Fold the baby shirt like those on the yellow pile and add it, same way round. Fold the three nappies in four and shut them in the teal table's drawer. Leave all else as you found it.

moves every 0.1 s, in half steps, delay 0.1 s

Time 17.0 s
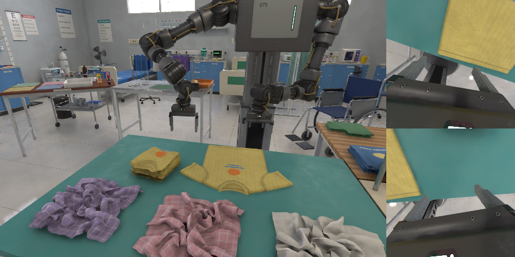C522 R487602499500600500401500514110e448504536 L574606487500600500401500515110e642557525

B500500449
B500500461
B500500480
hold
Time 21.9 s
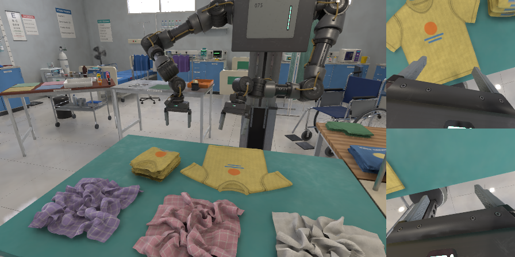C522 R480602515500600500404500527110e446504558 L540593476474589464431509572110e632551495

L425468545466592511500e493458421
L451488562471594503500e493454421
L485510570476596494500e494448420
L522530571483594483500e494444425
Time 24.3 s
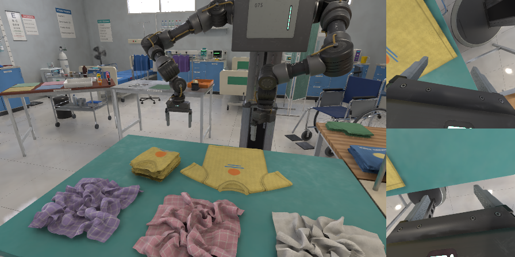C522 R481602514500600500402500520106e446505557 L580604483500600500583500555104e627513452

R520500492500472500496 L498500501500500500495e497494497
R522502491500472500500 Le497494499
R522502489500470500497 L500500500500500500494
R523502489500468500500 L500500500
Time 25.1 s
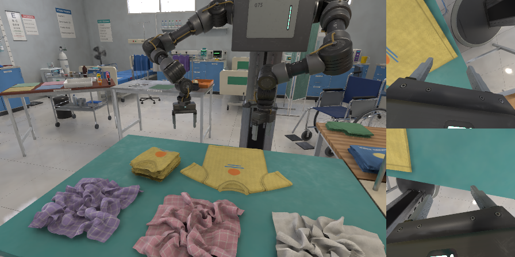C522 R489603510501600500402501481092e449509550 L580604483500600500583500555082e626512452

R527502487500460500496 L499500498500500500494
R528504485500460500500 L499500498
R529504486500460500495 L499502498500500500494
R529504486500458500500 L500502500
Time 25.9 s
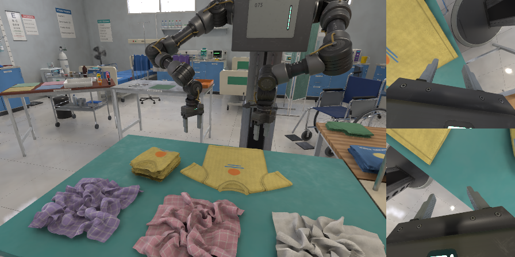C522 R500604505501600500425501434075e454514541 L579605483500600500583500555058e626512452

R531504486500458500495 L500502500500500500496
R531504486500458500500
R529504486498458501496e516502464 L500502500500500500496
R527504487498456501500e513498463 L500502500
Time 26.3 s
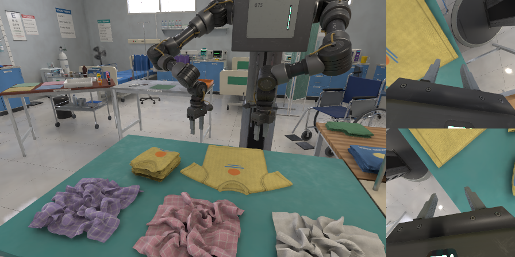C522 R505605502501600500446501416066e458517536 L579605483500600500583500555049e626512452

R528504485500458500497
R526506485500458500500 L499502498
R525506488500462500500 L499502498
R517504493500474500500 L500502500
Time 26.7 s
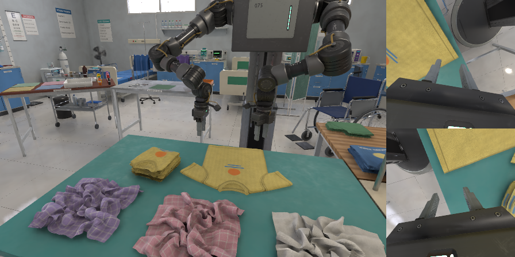C522 R511606499500600500472500404059e460517529 L579606483500600500583500555045e626513452

L501502502500500500497
hold
hold
hold
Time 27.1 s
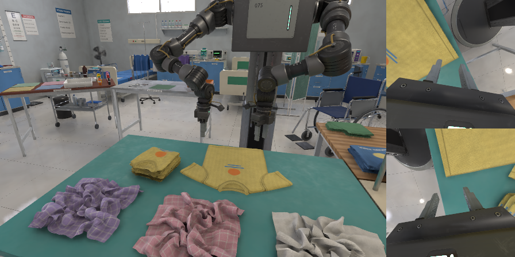C522 R513606499500600500483500401059e462518527 L579606482500600500583500555042e626513452

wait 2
R509502494500486500496 L500500500
R518504491500472500493
R523506489500464500500 L500502500
R523506489500464500497 L500504500
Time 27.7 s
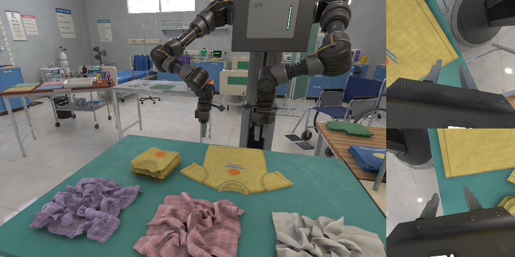C522 R514607498500600500491500400052e463518526 L579606483500600500583500555042e626513452

R522506489501466502500 L500506500
R522506489500466500497 L500508500
R520506492500468500500 L500508500
R518506491500470500500 L500510500
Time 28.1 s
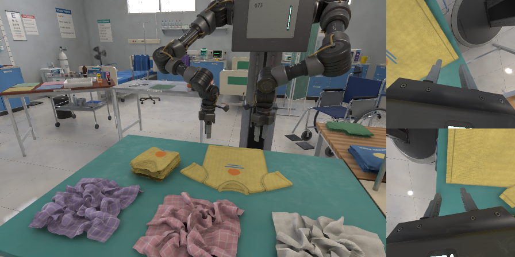C522 R518608496500600500513500401046e466520522 L579607483500600500583500555042e626514453

R516506492498472501500 L500510500
R512506493500476500497 L500512500
R511508496500478500500 L502514499
R511508496500480500500 L500514500
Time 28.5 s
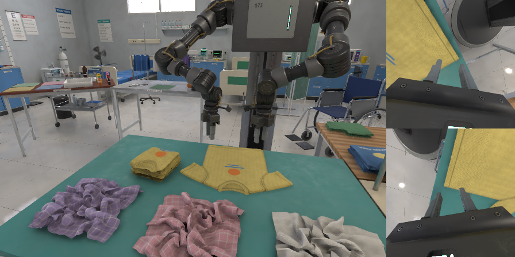C522 R521609494500600500532500405043e469521519 L579609482500600500583500555042e626515453

R509508496500482500500 L500516500
R507506497500484500500 L500516500
R504508499500486500500 L503516501
R502508499500490500500 L500516500
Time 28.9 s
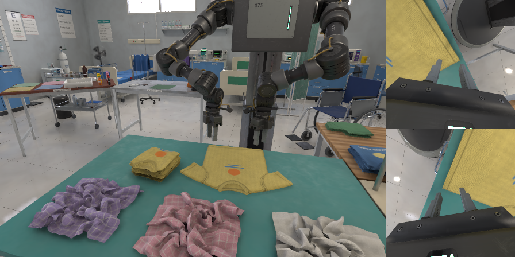C522 R523611493500600500543500410043e470521518 L579612482501600500583499555042e626516454

R501510502500492500500 L500516500
R503512501500492500500 L500516500
R501516502500492500500 L500516500
R500518500500492500500 L501514502
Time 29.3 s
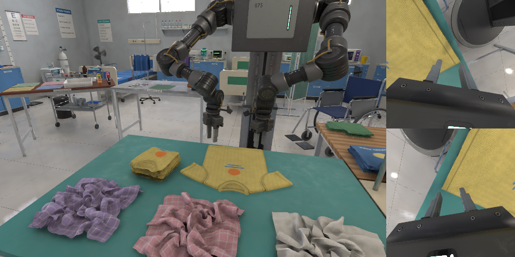C522 R523612493500600500548500413043e471522518 L579615482501600500583500555042e626518455

R500518500500494500500 L500514500
R502518499500494500500 L500514500
R500520500500494500500 L500512500
R500520500 L500512500
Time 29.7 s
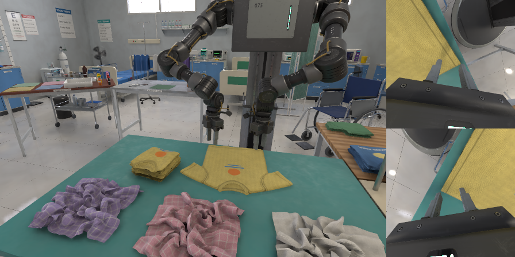C522 R523616493500600500552500415043e472523519 L579618482501600500583500555042e626519456

R500518500500496500500 L500510500
R500514500500496500500 L500510500
R500512500 L501506502
L502504499
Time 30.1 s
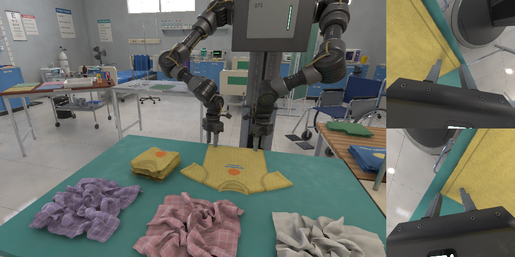C522 R523619493500600500555500416043e473525519 L579620482500600500583500555042e626520457

R500504500
R500502500
hold
L500500500
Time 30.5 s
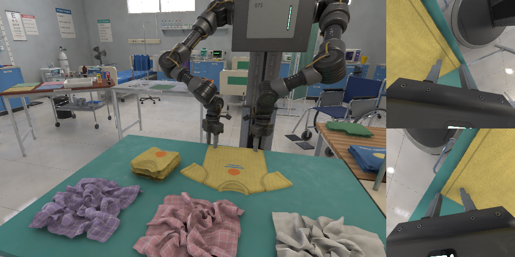C522 R523621493500600500555500417043e473525519 L579620482500600500583500555042e626521457

hold
R500500500 L500502500
R500502500 L501504502
R500504500 L501506502
R500506500 L500506500
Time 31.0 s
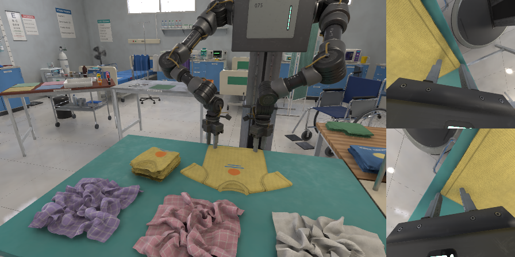C522 R523621493500600500555500417043e473525519 L579621483500600500583500555042e626521458

R500506500
R500506500 L500504500
L500506500
R501504502 L500506500
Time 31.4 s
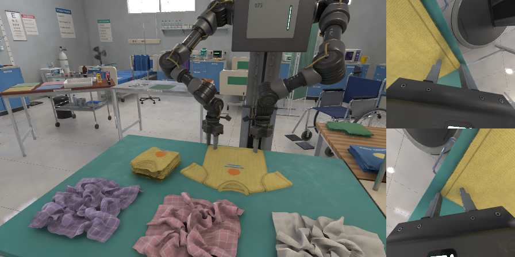C522 R523622493500600500555500417043e473526520 L579622482500600500583500555042e626521458

R501506502 L500506500
R500506500 L500506500
R502506499 L500506500
R502506499500500500497 L500506500
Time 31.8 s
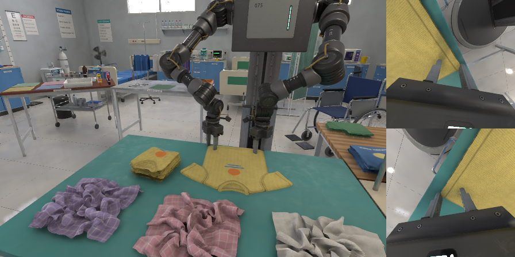C522 R523623493500600500555500417043e474526520 L579623482500600500583500555042e626522458

hold
R500506500
R500506500500500500497 L500506500500500500495
hold
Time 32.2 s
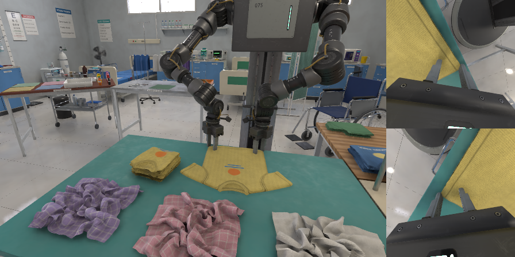C522 R523623493500600500555500417037e474526520 L579623482500600500583500555042e626522459

R499504503
L503504501
R499504503500498500497 L503504501500500500497
L502504499500500500497
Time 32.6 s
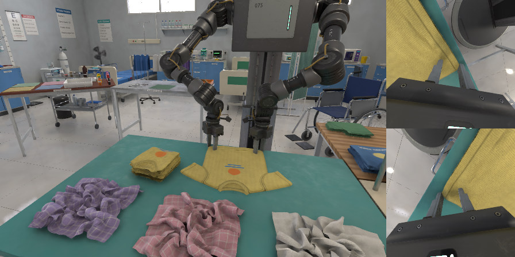C522 R523623493500600500555500417034e474526520 L579623483500600500583500555035e626522459

R498506501
L500504500
R498504501500502500495 L500506500500500500495
hold
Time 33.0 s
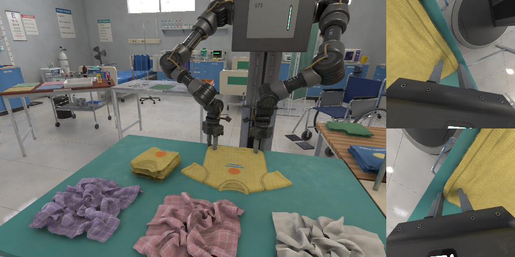C522 R523623493500600500556500417029e474526520 L579623483500600500583500555030e626522459

L502504499
hold
R498506501501500502497 L502504499500500500497
hold
R498504501 L502506499
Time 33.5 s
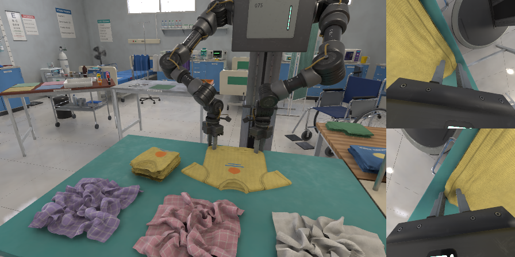C522 R523623493500600500555500417027e474526520 L579623483500600500584500555027e626522459

hold
R498504501500500500495 L502504499500498500495
hold
L502506499
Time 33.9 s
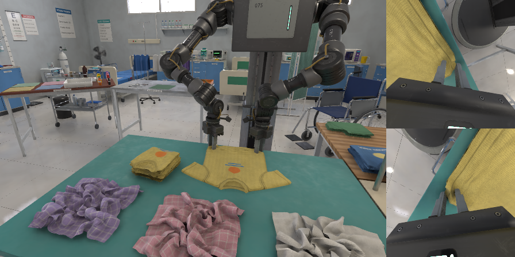C522 R523623493500600500555500417022e474526520 L579623483500600500583501555023e626522459

R498506501
R498506501500500500497 L502504499501500497496
hold
R499504503 L502506499
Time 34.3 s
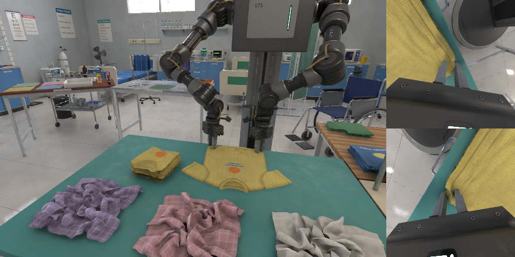C522 R523623493500600499556499417019e474526520 L579623483500600500583500555019e626522459

L502506499500500500500
R498506501501500502495 L502506499500500500496
L502504499
R498504501
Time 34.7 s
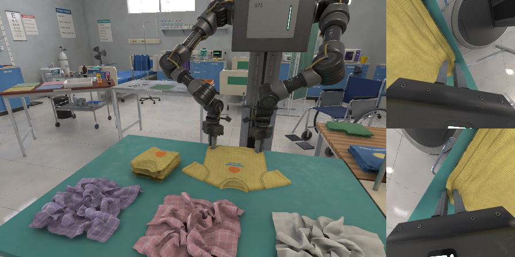C522 R523623493500600499556499417014e474526520 L579623483500600500583500555015e626522459

L502506499
R498504501500500500496 L502506499500500500496
R498506501
hold
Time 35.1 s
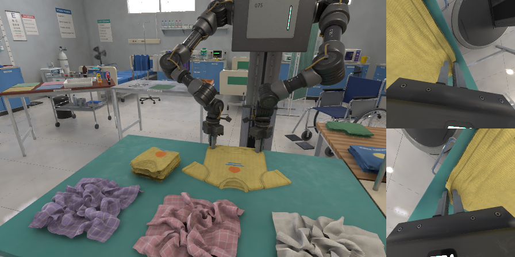C522 R523623493500600499556500417011e474526520 L578623483500600500583500555011e626522459

hold
R498504501502500499497 L502504499499500498497
R498504501502500499506
L502506499
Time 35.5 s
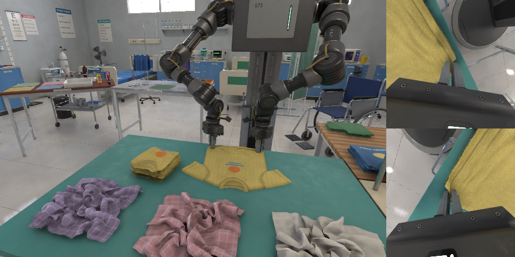C522 R523623493500600500556499417006e474526520 L579623483499600500583501555007e626522459

R496506501
R496506501501500502497 L502506499500500500497
R496504501
L504506499502500499505
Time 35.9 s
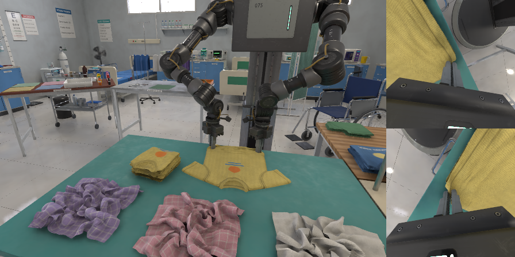C522 R523623493501600500556499417004e474526520 L578623483500600500583501555003e626522459

R496506501501500502504
R496506501501500502495 L504504499499500498495
hold
L502506499
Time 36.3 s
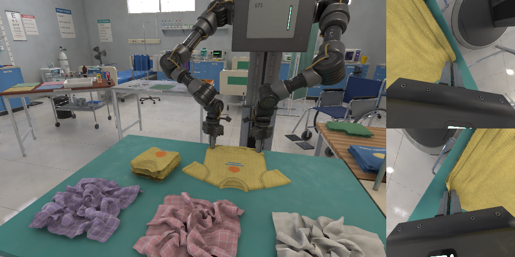C522 R523623493500600500556500417005e474526520 L579623483499600500583500555003e626522459

R496504501
hold
hold
R496506501
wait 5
R498500501500502500500 L502500499500498500500
R498496501500504500500 L504496499
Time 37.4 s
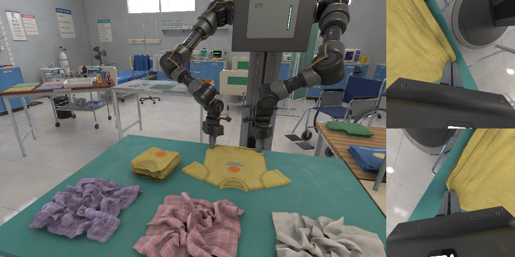C522 R523623493500600500556500417003e474526520 L579623483500600500583500555002e626522459

R498490501500506500500 L504490499502496499500
R500482500501508502500 L504482499502496499500
R502474499501510502500 L502476499500494500500
R504472499500510500500 L501472497500494500500
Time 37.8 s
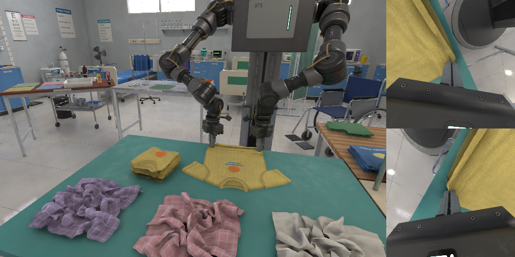C522 R523621493500600500552500415003e473526520 L579621482500600500582500557002e627522458

R504470499500510500500 L501470497499492498500
R504470499500510500500 L502470495499492498500
R504468499500512500500 L503470497500492500500
R506468498500512500500 L505468496501492502500
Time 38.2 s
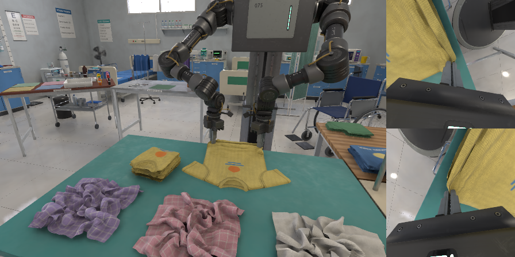C522 R524615493500600500547500412003e472524519 L579615482500600500579500561002e628519456

R507464497499512498500 L507464495501492504500
R509462496499512496500e490476485 L507462495501490504500
R509458496500512494500e484468482 L506458493502488506500
R509456496499514492500e483464483 L508456493502488506500
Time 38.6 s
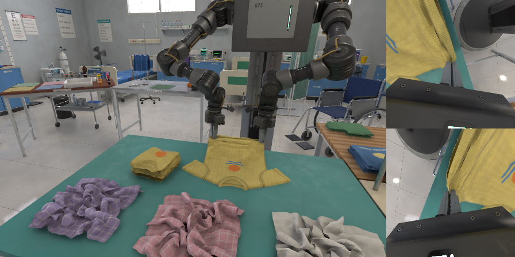C522 R525609492502600499540498408003e471522518 L580609481498600501576501565002e630517453

R509454496499514492500e481464484 L510454492503488507500
R511452496498516490500e479460485 L510452494504486509500
R513450495498514490500e480464488 L512450493504486509500
R513448495499516487500 L513448490504486511500
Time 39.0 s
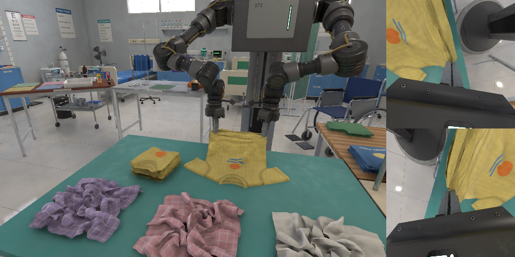C522 R527600492508600497531495405003e468515514 L582600479492600502570504572002e636513449

R513448495499514487500 L513448490506486510500
R511448496499516487500e481464495 L512448491506484510500
R513448495500514489500e482456488 L512448493506486510500e539470478
R513448495500514489500e483458490 L512448493504486511500e534458476
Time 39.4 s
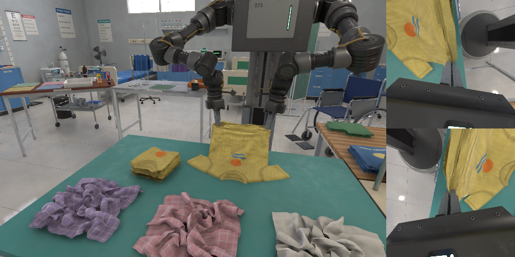C522 R530590491515599496521492403003e464509514 L584590478485599504562506578002e644509444

R515448494499514487500e484468498 L514448492506486510500e531446475
R513448495499514487500 L515450494506488509500
R513450495500514489500 L513450495506488509500
R512450497501514491500 L512450497506488509500
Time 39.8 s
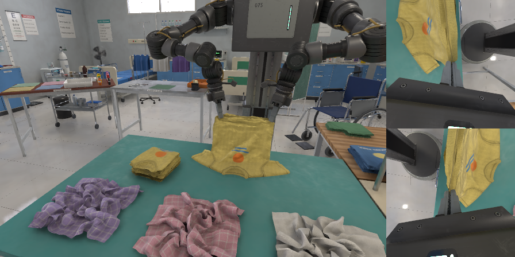C522 R532580489522597494512491401003e461502513 L587580476478597506555507583002e650500440

R514450497501514491500 L513450495505488507500
R514450497501512491500 L516452496505490507500
R514450497503512490500 L514450497505490507500
R514448497503512490500 L516448496507490508500
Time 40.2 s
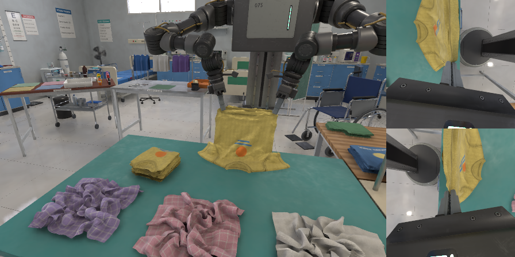C522 R535571489527596492503491400003e459498512 L589571476473596507548507587002e657495438

R516444498503514490500 L516444496507490508500
R516442498503514490500 L517442495507490508500
R518442497503514490500e489454489 L516442496505490507500
R518442497503512490500e490446487 L516442496505490507500
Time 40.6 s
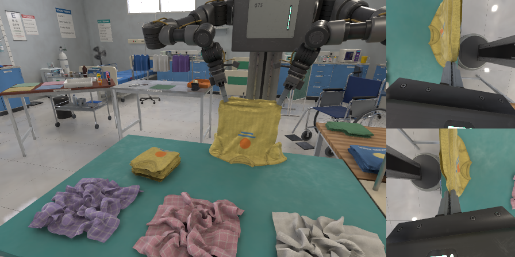C522 R538561488532594491494493400003e458492511 L592561475467594509542506590002e664489436

R516442498503512490500e491446488 L516442496505490507500
R517444500503512490500e493456492 L517442495507490508500
R517446500503512490500 L517446495507490508500
R516448498503512490500 L517448495507490506500
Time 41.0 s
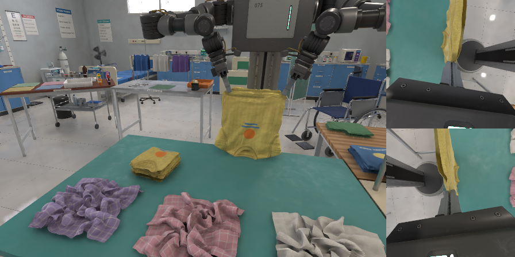C522 R541550488537592490486495401003e456483509 L595550474462592510536504593002e671481435

R516448498503512490500 L516450498507492506500
R514452499503510490500 L514452497507492506500
R513456499503508492500 L512456497504492505500
R511460500502508495500 L511460496504494505500e530464505
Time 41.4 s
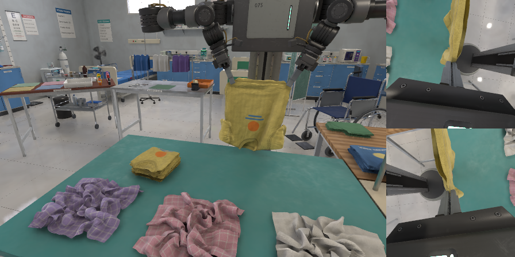C522 R544541488542590488479497402003e456477508 L598541473458590512531502595002e679475436

R511466500502508495500 L510466498503496503500
R511472500502506495500e497472499 L509472496503496503500
R508478499502504495500e499456498 L508478499503496503500
R504482499e497442497 L506484498
